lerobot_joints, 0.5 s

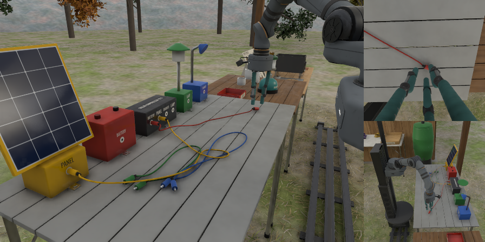R joints 55 -3 57 81 -13 50 76, 426 -474 853, 0 0 -100, 64 -77 0, 34. Torso joints 789. Base. Camera 217 681 1195, 42 -83 -36, -89 -45 0
{"j1.pos": 54.9, "j2.pos": -3.5, "j3.pos": 56.5, "j4.pos": 80.9, "j5.pos": -13.1, "j6.pos": 49.6, "j7.pos": 75.7, "grip.pos": 27, "t1.pos": 789.5, "forward.pos": 0.0, "left.pos": 0.0, "turn_left.pos": 0.0}

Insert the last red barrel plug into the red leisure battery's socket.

{"j1.pos": 54.6, "j2.pos": -3.5, "j3.pos": 62.0, "j4.pos": 80.0, "j5.pos": -11.6, "j6.pos": 44.2, "j7.pos": 73.5, "grip.pos": 27, "t1.pos": 789.5, "forward.pos": 0.0, "left.pos": 0.0, "turn_left.pos": 0.0}
